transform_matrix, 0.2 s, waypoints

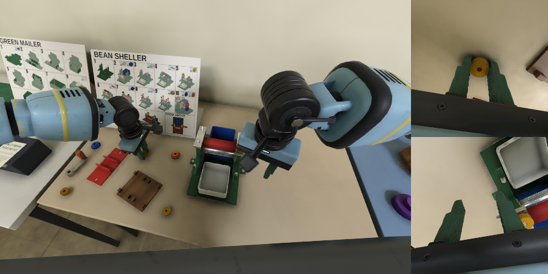R 374 -140 972, 0 0 -100, 52 86 0, 44. L 543 211 815, 0 0 -100, -97 26 0, 24. Base. Head -3 50. Camera 171 -4 1348, 64 -3 -77, -5 -100 0
right matrix: -0.857 0.515 0.005 0.374 0.515 0.857 -0.003 -0.140 -0.006 0.000 -1.000 0.972; gripper: 0.044
left matrix: -0.261 -0.965 0.004 0.543 -0.965 0.261 -0.004 0.211 0.003 -0.005 -1.000 0.815; gripper: 0.024
base: 0.000 0.000 0.000
head: -0.049 0.880

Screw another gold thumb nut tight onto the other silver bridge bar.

right matrix: -0.856 0.518 0.004 0.374 0.518 0.856 -0.003 -0.140 -0.005 -0.001 -1.000 0.972
left matrix: -0.227 -0.974 0.004 0.542 -0.974 0.227 -0.004 0.202 0.003 -0.005 -1.000 0.848; gripper: 0.000
